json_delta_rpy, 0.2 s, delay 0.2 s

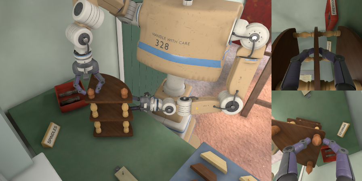R 436 -229 292, 0 0 -100, 62 -78 0, 33, tips 0 -25 146, 0 25 146. L 304 -179 137, 36 -93 1, 0 0 -100, 5, tips 0 11 145, 0 -11 145. Base. Camera 870 202 802, -67 -35 -66, -46 89 0

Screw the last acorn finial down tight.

{"right": {"position": {"x": -1.2, "y": 0.1, "z": -1.3}, "grip": 0.20, "thumb": {"thumb_x": 0.0, "thumb_y": 4.6, "thumb_z": 0.0}, "index": {"index_x": 0.0, "index_y": -3.6, "index_z": 0.1}}, "left": {"grip": 0.00}}
